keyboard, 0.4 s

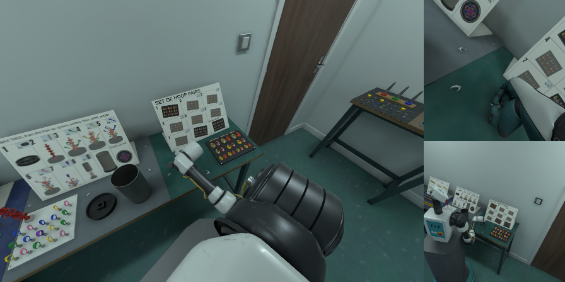R -159 668 443, 1 100 0, -66 1 75, 0, tips 18 37 106, 19 53 107, 7 44 71, -10 40 62, -21 39 56. Base. Head -48 47. Camera 664, 0 74 68, 100 0 0

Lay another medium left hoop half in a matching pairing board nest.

> r2 index 0 -1 0 middle 0 0 -3 ring 0 1 -1 little -1 1 -3
